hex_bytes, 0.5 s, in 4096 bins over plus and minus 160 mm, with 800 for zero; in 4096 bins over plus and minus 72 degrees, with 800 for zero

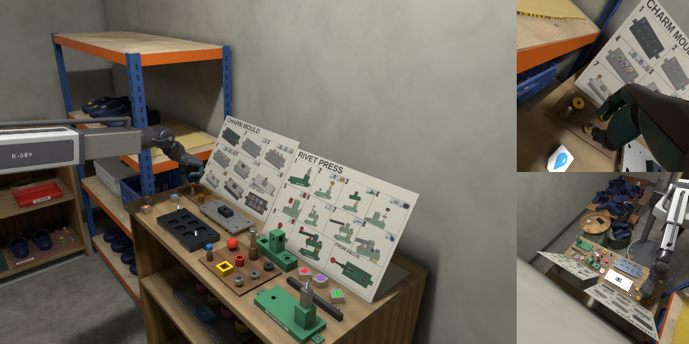R -245 634 1343, 0 100 -1, 77 0 64, 21, tips 15 30 122, 23 65 123, 6 65 123, -9 31 78, -18 33 70. Base. Camera 704, 0 40 91, 100 -1 0

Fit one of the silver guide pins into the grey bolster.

7F17E98EF800800800C7D800800800800800800800800800800800800800800800800800800
